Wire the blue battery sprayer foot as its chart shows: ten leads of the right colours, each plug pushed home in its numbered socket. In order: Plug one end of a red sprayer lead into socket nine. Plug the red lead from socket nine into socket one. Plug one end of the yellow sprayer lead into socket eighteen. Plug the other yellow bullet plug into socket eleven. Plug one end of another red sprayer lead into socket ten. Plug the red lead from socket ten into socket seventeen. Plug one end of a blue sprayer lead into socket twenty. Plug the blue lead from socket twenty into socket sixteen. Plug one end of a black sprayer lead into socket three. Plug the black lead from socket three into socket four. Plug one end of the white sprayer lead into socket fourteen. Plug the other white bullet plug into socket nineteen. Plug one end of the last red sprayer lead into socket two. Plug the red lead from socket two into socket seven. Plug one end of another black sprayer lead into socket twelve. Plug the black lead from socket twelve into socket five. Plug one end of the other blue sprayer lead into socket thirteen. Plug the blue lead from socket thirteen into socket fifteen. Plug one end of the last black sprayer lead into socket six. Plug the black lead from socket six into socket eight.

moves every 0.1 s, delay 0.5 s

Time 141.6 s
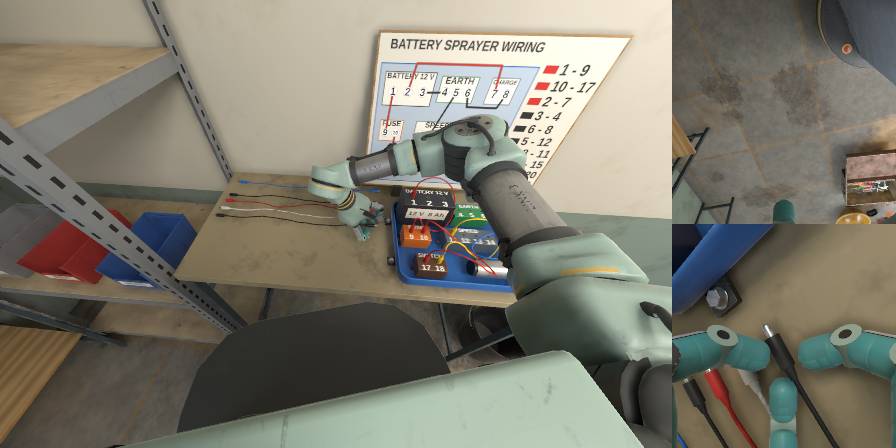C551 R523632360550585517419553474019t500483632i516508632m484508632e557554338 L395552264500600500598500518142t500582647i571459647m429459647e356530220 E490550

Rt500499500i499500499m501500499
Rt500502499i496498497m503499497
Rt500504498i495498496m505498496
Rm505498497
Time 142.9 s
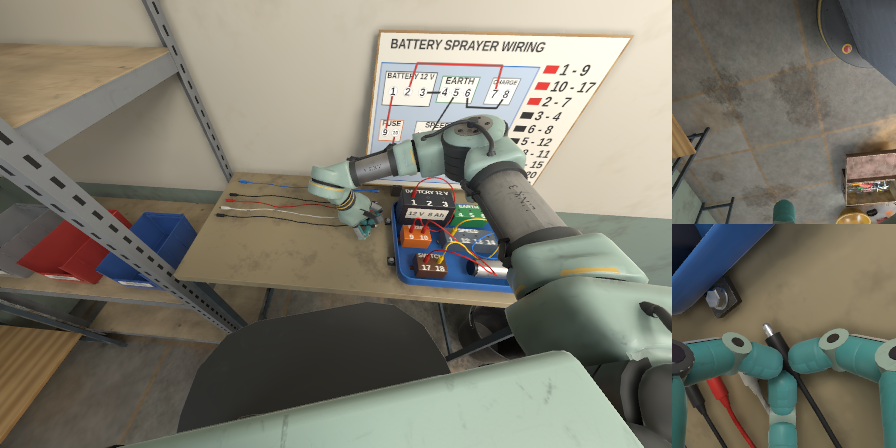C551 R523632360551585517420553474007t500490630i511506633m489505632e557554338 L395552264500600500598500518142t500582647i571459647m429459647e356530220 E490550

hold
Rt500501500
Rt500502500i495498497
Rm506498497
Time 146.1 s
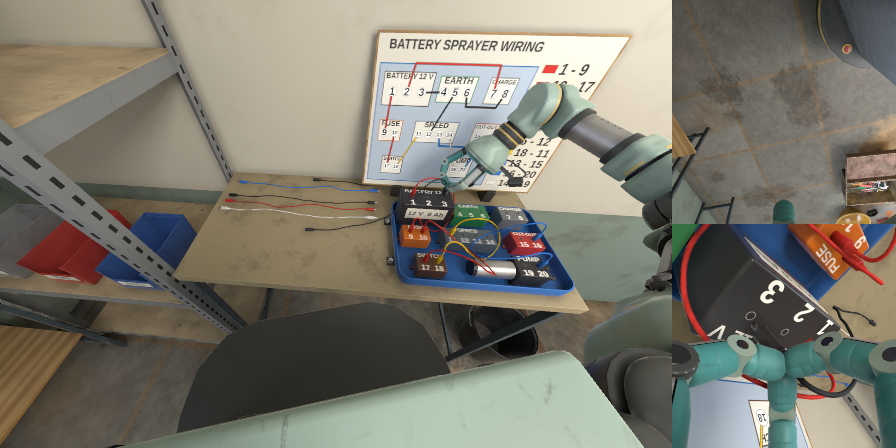C551 R570599366446584495417446484001t500493630i508504632m492503632e623555302 L395552264500600500598500518142t500582647i571459647m429459647e355530220 E490550

hold
hold
hold
hold
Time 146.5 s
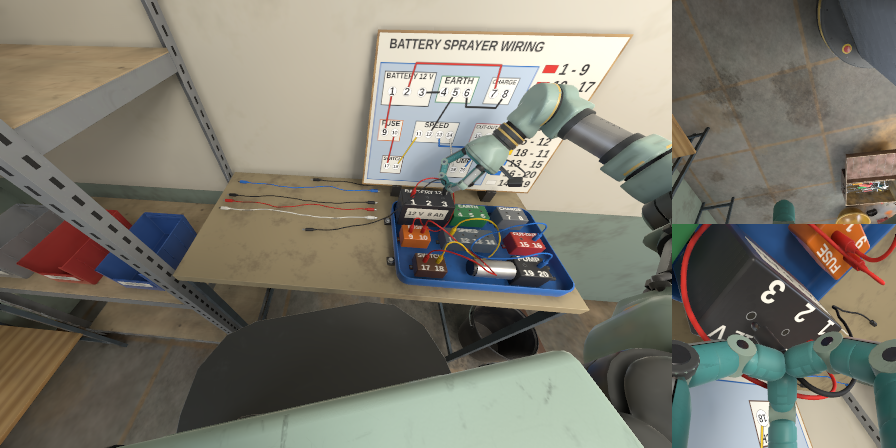C551 R570599366446584495417446484001t500493630i508504632m492503632e623555302 L395552264500600500598500518142t500582647i571459647m429459647e355530220 E490550

R499501499499500500500t500503499i493497496m507497495
R499503499499500499500
R499505499
R499504499
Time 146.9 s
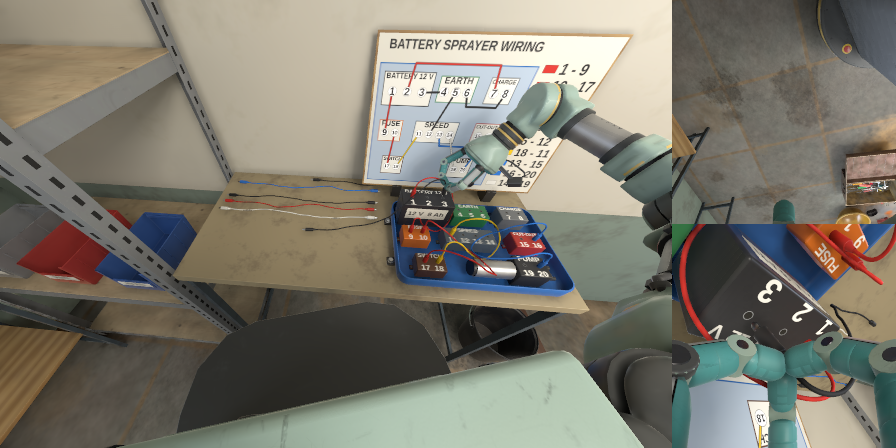C551 R569599366446584495417446484001t500493630i508504632m492503632e623555302 L395552264500600500598500518142t500582647i571459647m429459647e355530220 E490550

R499504499
R500504499
hold
R502504499
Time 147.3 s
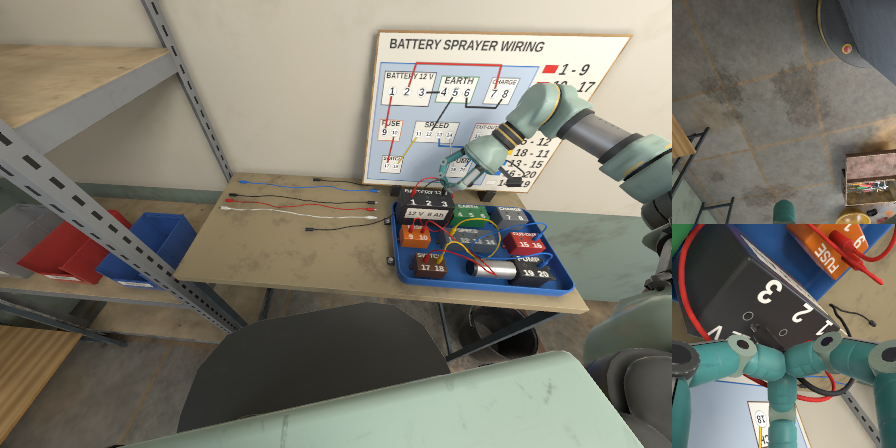C551 R569600366446584494417446485000t500493630i508504632m492503632e623555302 L395552264500600500598500518142t500582647i571459647m429459647e355530220 E490550

R503504500
R504504500
R505504500
R505504500
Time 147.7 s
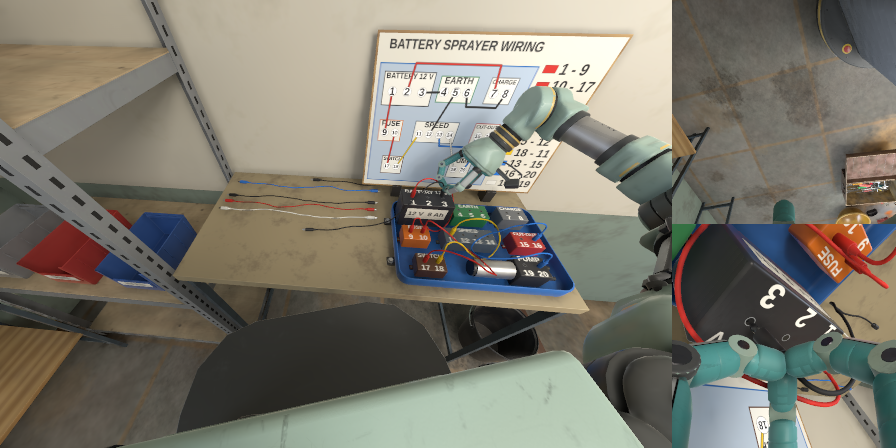C551 R569601366447584494417446485000t500493630i508504632m492504632e623556302 L395552264500600500598500518142t500582647i571459647m429459647e355530220 E490550

R506504500
R506504500
R506504500499500499500t500502499i493495495m508495495
R506504499
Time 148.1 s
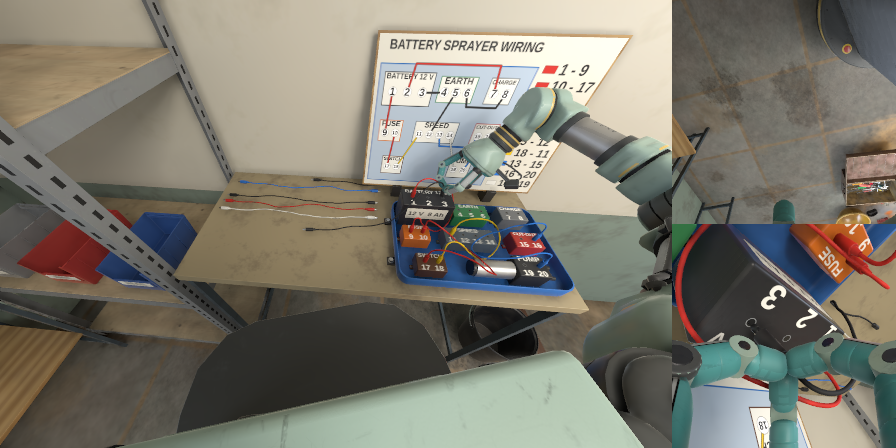C551 R569601366447584494417446485000t500494630i508505632m492505632e623556303 L395552265500600500598500518142t500582647i571459647m429459647e355530221 E490550

R505505499500500495500
R503505499501500491500
R502505499502500486500
R500505499502500483500
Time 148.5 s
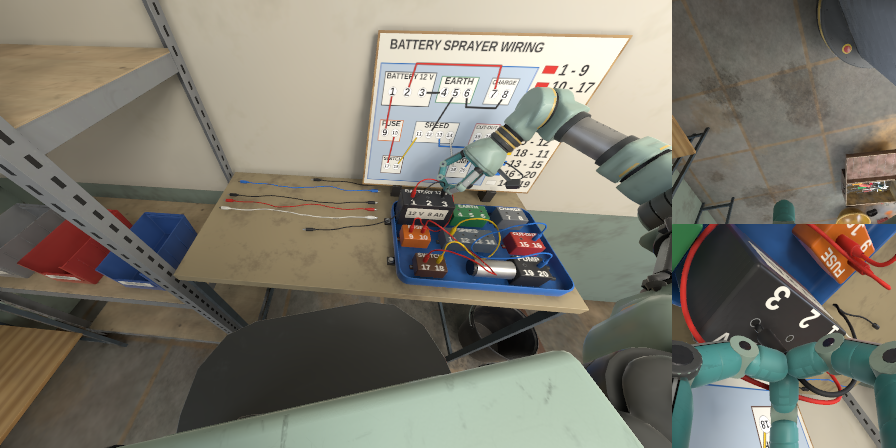C551 R570601366446584494417446484001t500494630i508505632m492505632e623556303 L395552265500600500598500518142t500582647i571459647m429459647e355530221 E490550

R500505499502500480500
R500505499502500478500
R500506499502500477500
R501506499502500476500
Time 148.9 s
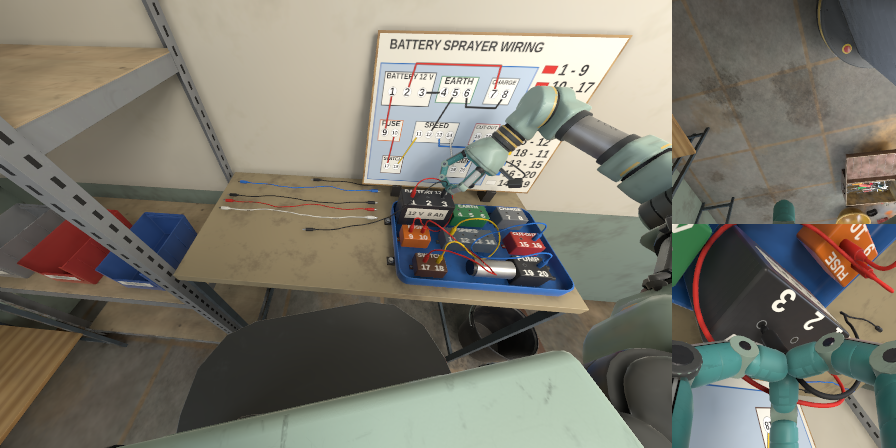C551 R571601366449586494415449484001t500494630i508505632m492505632e623555303 L395552265500600500598500518142t500582647i571459647m429459647e355530221 E490550

R500506499502500476500
R501505498502500476500
R501505498502500482500
hold
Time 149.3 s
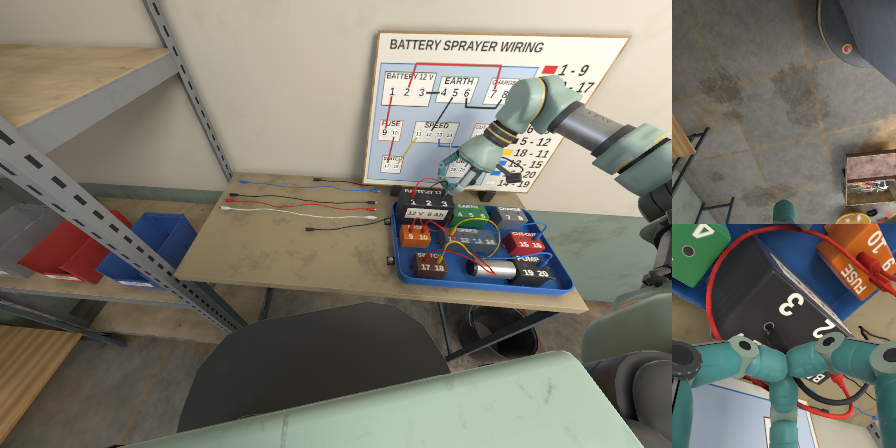C551 R572601367466594497407466483001t500494630i508505632m492505632e621553305 L395552265500600500598500518142t500582647i571459647m429459647e355530221 E490550

hold
hold
hold
hold
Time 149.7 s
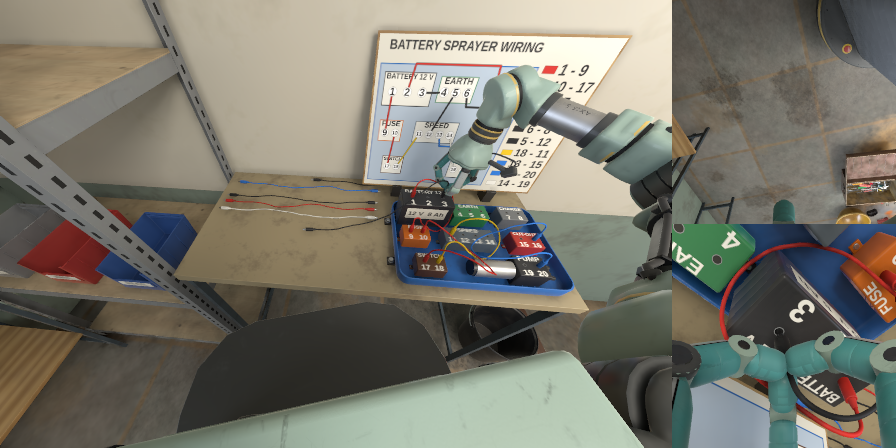C551 R572602367490600499402490483001t500493630i509504632m491504632e617549309 L395552265500600500598500518142t500582647i571459647m429459647e355530221 E490550

R502503499
R502500499
R503499499
R503499498
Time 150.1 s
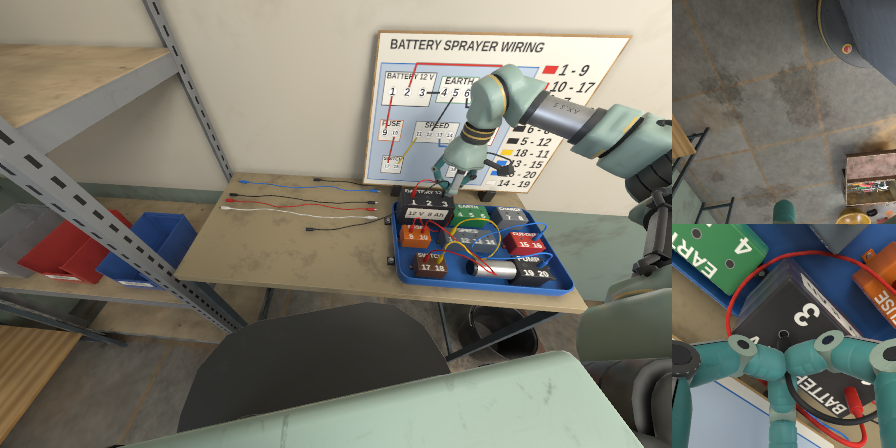C551 R572602366499600501402500483002t500493631i509504632m491504632e616547311 L395552265500600500598500518142t500582647i571459647m429459647e355530221 E490550

R503500498
R502501498
R501502499
R501503499
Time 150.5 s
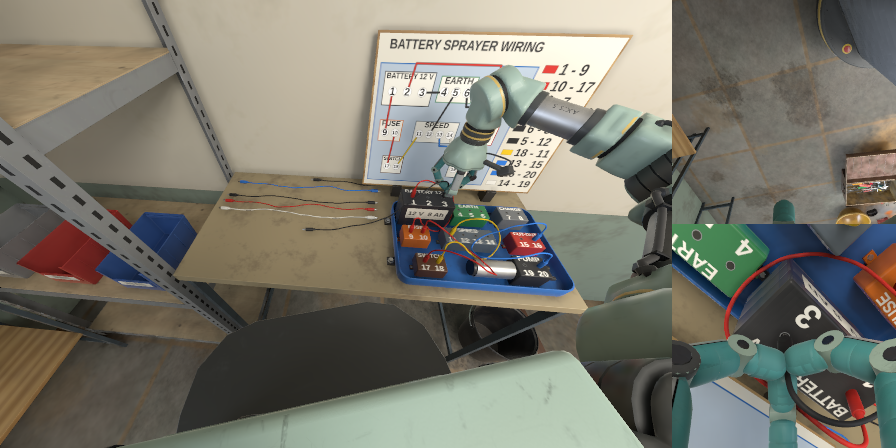C551 R572602366500600500402500483002t500493631i509504632m491504632e616547310 L395552265500600500598500518142t500582647i571459647m429459647e355530221 E490550

hold
hold
R501504500t500505497i490495493m510495493
R500504500t500509494i485492488m515492488
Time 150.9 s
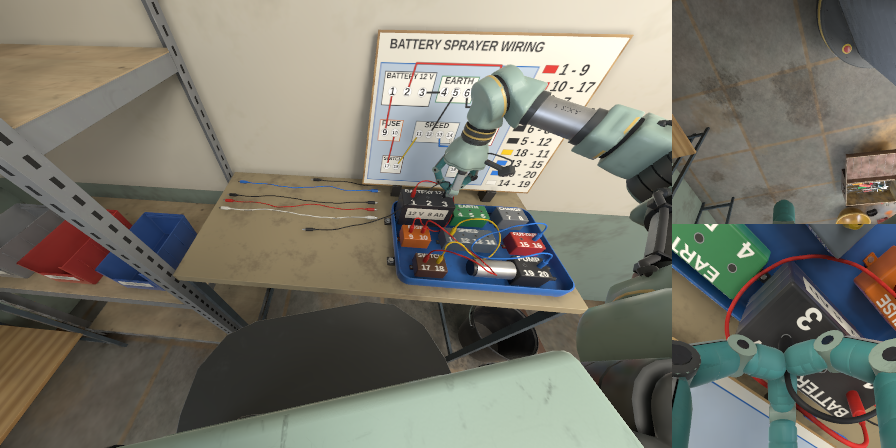C551 R573602366500600500402500483002t500493631i509504632m491504633e616547310 L395552264500600500598500518142t500582647i571459647m429459647e355530220 E490550

R500506500t500511492i482491485m518491485
R501506499
R502508499
R503509499
